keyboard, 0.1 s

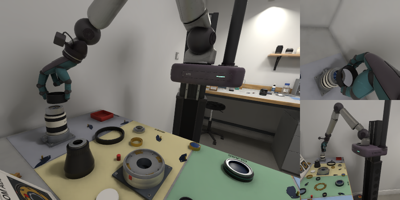R -312 125 450, 1 100 0, -100 1 1, 51, tips 15 14 124, 24 81 125, 7 81 125, -10 43 56, -22 42 51. Base. Camera 281, 2 26 97, 100 -6 0

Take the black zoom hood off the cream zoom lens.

> a1 f2 w13 e8 x15
